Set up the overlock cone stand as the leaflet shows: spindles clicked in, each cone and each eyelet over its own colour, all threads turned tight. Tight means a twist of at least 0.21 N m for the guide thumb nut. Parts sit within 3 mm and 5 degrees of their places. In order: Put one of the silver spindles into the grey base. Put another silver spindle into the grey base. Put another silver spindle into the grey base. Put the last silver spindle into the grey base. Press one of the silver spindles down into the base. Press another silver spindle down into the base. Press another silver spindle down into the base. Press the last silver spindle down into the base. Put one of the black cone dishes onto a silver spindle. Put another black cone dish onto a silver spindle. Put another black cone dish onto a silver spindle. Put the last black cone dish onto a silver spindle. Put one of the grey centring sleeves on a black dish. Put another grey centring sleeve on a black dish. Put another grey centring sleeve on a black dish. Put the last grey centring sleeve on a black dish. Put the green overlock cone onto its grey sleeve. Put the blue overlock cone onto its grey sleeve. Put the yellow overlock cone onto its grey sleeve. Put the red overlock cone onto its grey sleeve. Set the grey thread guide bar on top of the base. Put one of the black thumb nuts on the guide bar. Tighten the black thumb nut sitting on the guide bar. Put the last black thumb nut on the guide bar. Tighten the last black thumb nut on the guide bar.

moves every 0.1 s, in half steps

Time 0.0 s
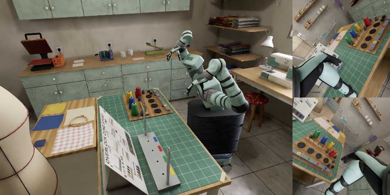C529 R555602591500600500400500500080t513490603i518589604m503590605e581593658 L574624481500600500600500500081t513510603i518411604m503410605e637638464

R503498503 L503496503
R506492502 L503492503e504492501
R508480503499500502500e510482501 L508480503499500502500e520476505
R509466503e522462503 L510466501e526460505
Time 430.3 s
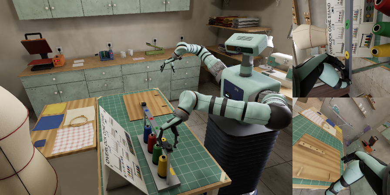C529 R540617566500600500403500524080t513490603i518589604m503590605e614591612 L519623372500576436600500501035t514484604i519436606m505437606e608588367

Lt499500500m500501499
Li500502500
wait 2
L503478499
L506460501503500499500t500503500i500497499m500497500
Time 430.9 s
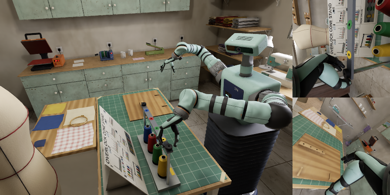C529 R540617566500600500403500524080t513490603i518589604m503590605e614591612 L519621372501577436600500501034t513484604i520437606m505438605e609587367

L521448503512498500500t500505500i500495499m500495500
L535444506521498500500
L548454509530498501500i500497500
L554464510534496501500
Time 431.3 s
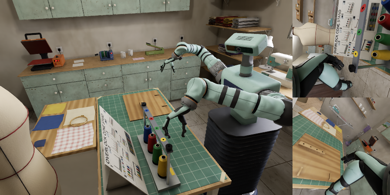C529 R540617566500600500403500524080t513490603i518589604m503590605e614591612 L527611375501587450600501503043t513488604i520432605m506433605e615583365

L555472508537494500500
L552478509538494498500
L554482510537496500500
L554484510537496500500
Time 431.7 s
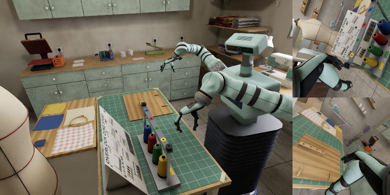C529 R540617566500600500403500524080t513490603i518589604m503590605e614591612 L538607378501597476600501506044t513489604i520432605m505433605e625582360

L559490510537494500500
L560496511536494502500
L548510509527496501500
L529520505516498500500
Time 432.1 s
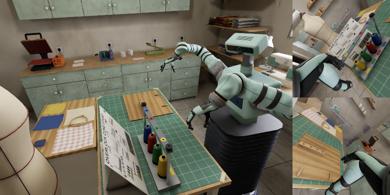C529 R540617566500600500403500524080t513490603i518589604m503590605e614591612 L548607381499600496600501510044t513489604i520432605m505433605e638584357

L515514502
L506504501503500499500
L502498501
hold
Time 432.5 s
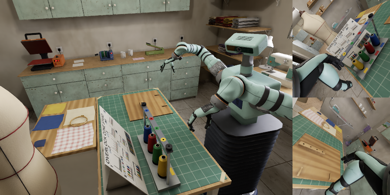C529 R540617566500600501403500524080t513490603i518589604m503590605e614591612 L550610382500600500600500510044t513489604i520432605m505433605e640584356

hold
hold
hold
hold
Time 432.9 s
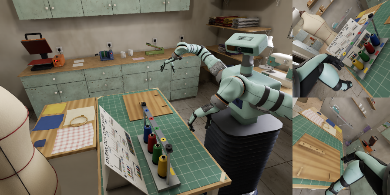C529 R540617566500600500403500524080t513490603i518589604m503590605e614591612 L550610382500600500600500510044t513489604i520432605m505433605e640584356

hold
hold
hold
hold
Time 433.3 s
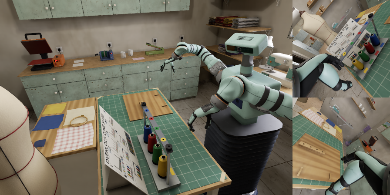C529 R540617566500600500403500524080t513490603i518589604m503590605e614591612 L550610382500600500600500510044t513489604i520432605m505433605e640584356

done
